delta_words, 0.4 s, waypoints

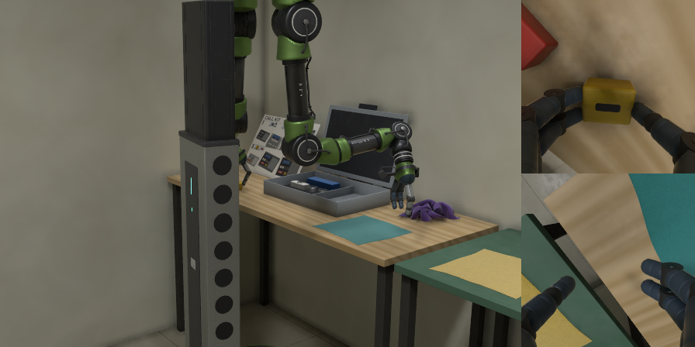R 459 579 2013, 0 100 1, -17 -1 99, 66, tips 0 -42 145, 12 41 147, -12 41 147. L -105 679 2764, 0 100 -1, 100 0 -10, 44, tips 0 31 145, 12 -31 146, -12 -31 146. Base. Camera 712, 0 23 97, 100 0 0

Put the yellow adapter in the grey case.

R right 0 open 1t500500500i500500500m500500500 L right 8 up 46 near 5 cw 1 close 16t500473490i500523494m500523494 B500500500
